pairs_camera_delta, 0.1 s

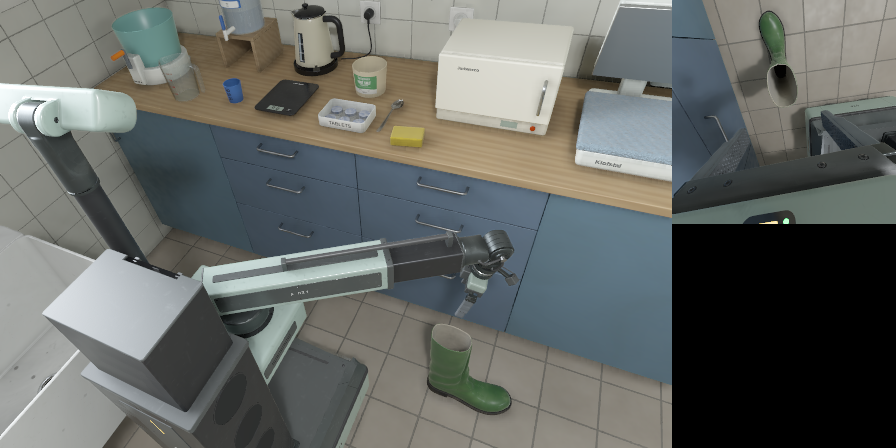R 381 218 1341, -12 63 77, -34 70 -63, 110. Camera 1758, -10 -69 -71

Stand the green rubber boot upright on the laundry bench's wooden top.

position x=+3 y=+20 z=+20 rotation rx=+0.2 ry=-0.5 rz=+0.4
